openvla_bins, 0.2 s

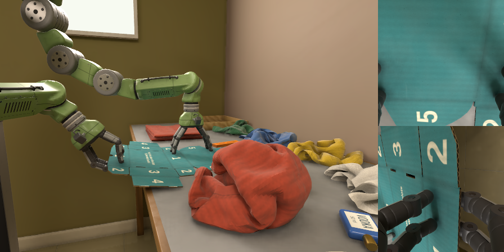R -220 107 667, 62 73 29, -74 67 -11, 12, tips 18 -15 145, 18 13 145, -18 13 145, -18 -13 145. L 10 90 879, 1 99 16, -96 5 -27, 126, tips 18 75 146, 18 -75 147, -18 -74 146, -18 75 146. Base. Camera 241, 0 -99 -16

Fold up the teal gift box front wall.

132 109 126 129 128 128 0 128 135 125 128 118 123 128 118 123 128 139 123 128 128 128 128 128 128 255 128 128 128 128 128 128 128 128 128 128 127 129 128 128 128
